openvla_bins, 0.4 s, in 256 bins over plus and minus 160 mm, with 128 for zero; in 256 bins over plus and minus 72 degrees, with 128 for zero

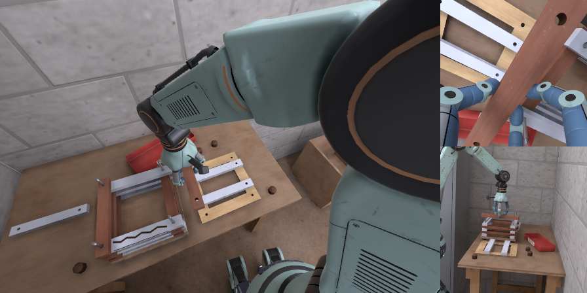R -106 81 552, 2 60 80, -93 29 -20, 32, tips 0 -29 147, 16 14 145, -17 14 144. Base. Head -13 53. Camera 682, 0 -61 -80

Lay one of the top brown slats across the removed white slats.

159 153 191 128 127 127 31 128 128 128 128 128 128 128 128 128 128 128 128 128 128
